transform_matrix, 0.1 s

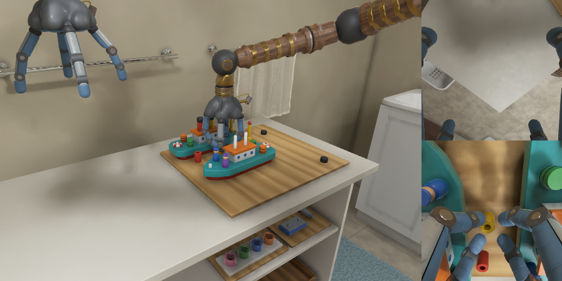R 664 -26 60, 0 0 -100, -74 68 0, 33, tips 0 -26 179, 26 0 179, 0 26 179, -26 0 179. L 639 414 348, 0 0 -100, 0 -100 0, 195, tips 0 110 179, 110 0 179, 0 -110 179, -110 0 179. Camera -105 504 501, 77 -48 -42, -53 -85 0
right matrix: -0.676 -0.737 -0.001 0.664 -0.737 0.676 0.002 -0.026 -0.001 0.003 -1.000 0.060; gripper: 0.033; thumb: 0.000 -0.026 0.179; index: 0.026 0.000 0.179; middle: 0.000 0.026 0.179; ring: -0.026 0.000 0.179
left matrix: 1.000 0.000 -0.002 0.639 0.000 -1.000 -0.001 0.414 -0.002 0.001 -1.000 0.348; gripper: 0.195; thumb: 0.000 0.110 0.179; index: 0.110 0.000 0.179; middle: 0.000 -0.110 0.179; ring: -0.110 0.000 0.179

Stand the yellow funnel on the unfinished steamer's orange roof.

right matrix: -0.676 -0.737 0.000 0.665 -0.737 0.676 0.002 -0.026 -0.001 0.002 -1.000 0.050; index: 0.027 0.000 0.179
left matrix: 1.000 0.001 -0.002 0.639 0.001 -1.000 -0.001 0.414 -0.002 0.001 -1.000 0.347
